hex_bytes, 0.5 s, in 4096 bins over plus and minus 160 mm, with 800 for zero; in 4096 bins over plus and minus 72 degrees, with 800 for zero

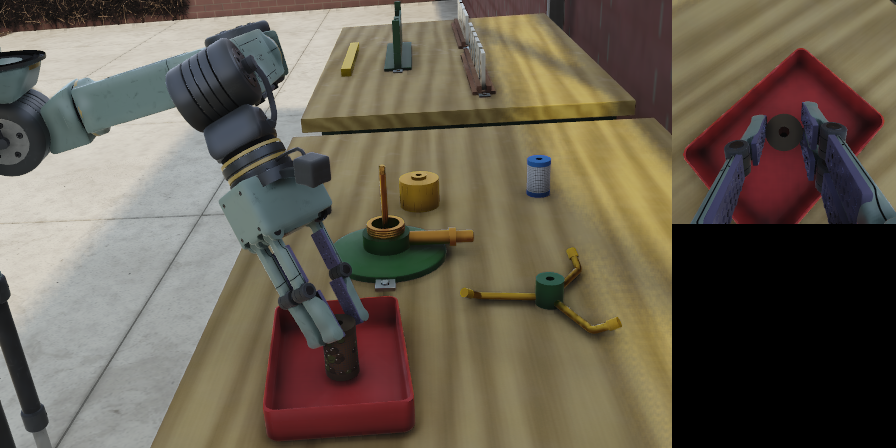R -31 362 599, 40 83 -39, -70 0 -71, 31. Base. Camera 431, -3 41 91, 100 8 0

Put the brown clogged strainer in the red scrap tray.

7E68018237FD8037FF96D800800800
